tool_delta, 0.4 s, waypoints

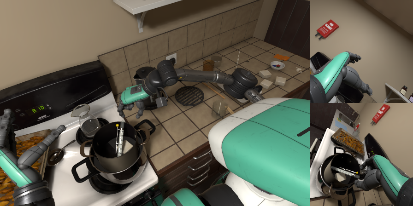R -140 490 433, -23 97 2, -97 -23 -3, 24, tips 15 20 125, 16 74 126, 6 44 74, -10 40 66, -21 39 60. L -309 297 258, 19 -17 97, 90 43 -10, 96, tips 15 12 123, 21 -106 124, 4 -106 125, -13 -107 122, -28 -104 102. Camera 794, -7 71 70, 100 10 0

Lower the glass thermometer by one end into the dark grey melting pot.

R502494494501500500501t500499500i500500500m500500500r500500500l500500500 L500500500
